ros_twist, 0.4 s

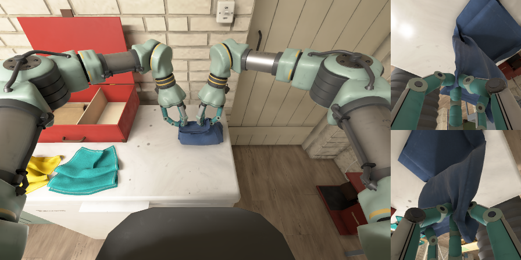R 539 -31 158, -20 23 -95, -93 -35 11, 5, tips 0 -12 145, 9 3 144, -9 4 144. L 536 54 158, -20 -24 -95, 93 -35 -10, 3, tips 0 9 144, 9 -4 144, -8 -5 143. Base. Head 0 48. Camera 107 0 602, 66 0 -75, 0 -100 0

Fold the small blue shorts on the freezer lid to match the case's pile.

right_twist: {linear: {x: -0.018, y: 0.001, z: -0.069}, angular: {x: 0.00, y: 0.12, z: 0.02}}
right_gripper: {position: 0.000}
right_thumb: {thumb_x: 0.000, thumb_y: 0.008, thumb_z: -0.005}
right_index: {index_x: -0.013, index_y: -0.007, index_z: -0.010}
right_middle: {middle_x: 0.012, middle_y: -0.007, middle_z: -0.007}
left_twist: {linear: {x: -0.015, y: -0.002, z: -0.069}, angular: {x: 0.00, y: 0.12, z: -0.02}}
left_gripper: {position: 0.017}
left_thumb: {thumb_x: 0.000, thumb_y: 0.000, thumb_z: 0.000}
left_index: {index_x: 0.000, index_y: 0.000, index_z: 0.000}
left_middle: {middle_x: 0.000, middle_y: 0.000, middle_z: 0.000}
cmd_vel: {linear: {x: 0.000, y: 0.000}, angular: {z: 0.000}}
head: {pan: 0.00, tilt: 0.00}
